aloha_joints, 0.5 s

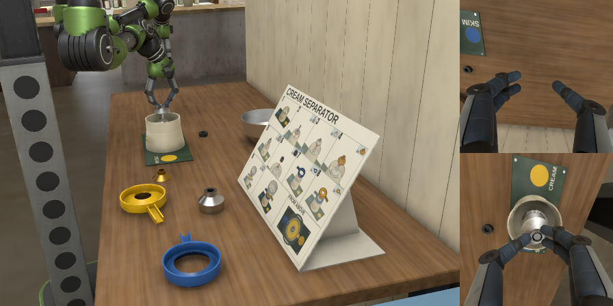R joints -55 -21 116 -29 -75 -125, 271 -22 155, -9 -3 -100, -100 -4 9, 14, tips 0 -17 144, 12 15 146, -12 15 146. L joints 6 -10 119 -38 -94 -115, 401 321 232, 0 0 -100, 19 98 0, 50, tips 0 34 145, 12 -32 147, -12 -32 147. Torso joints 814. Base. Camera -115 -1362 545, 39 84 -39, 90 -44 -4
[0.099, -0.173, 2.074, -0.666, -1.647, -2.003, 0.39, 0.000, 0.034, 0.145, 0.012, -0.032, 0.147, -0.012, -0.032, 0.147, -0.968, -0.362, 2.019, -0.508, -1.313, -2.180, 0.11, 0.000, -0.017, 0.144, 0.012, 0.015, 0.146, -0.012, 0.015, 0.146, 0.814, 0.000, 0.000, 0.000]

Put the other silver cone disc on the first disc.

[0.099, -0.173, 2.075, -0.666, -1.647, -2.003, 0.40, 0.000, 0.035, 0.145, 0.012, -0.034, 0.147, -0.012, -0.034, 0.147, -0.971, -0.361, 1.976, -0.515, -1.277, -2.155, 0.00, 0.000, -0.008, 0.141, 0.012, 0.006, 0.143, -0.012, 0.007, 0.143, 0.814, 0.000, 0.000, 0.000]
